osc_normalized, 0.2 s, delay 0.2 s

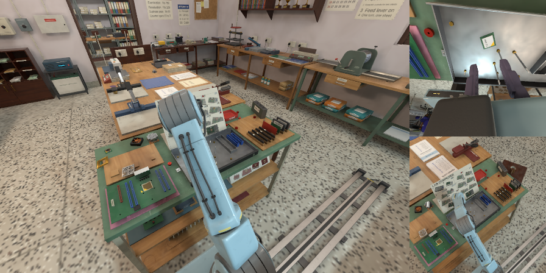R 610 -140 121, -1 1 -100, 30 -96 -2, 36. Base. Camera 13 139 668, 67 -41 -62, -52 -85 0

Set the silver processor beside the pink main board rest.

[-0.003, -0.003, -0.155, -0.005, -0.001, 0.009, -0.01, 0.000, 0.000, 0.000]
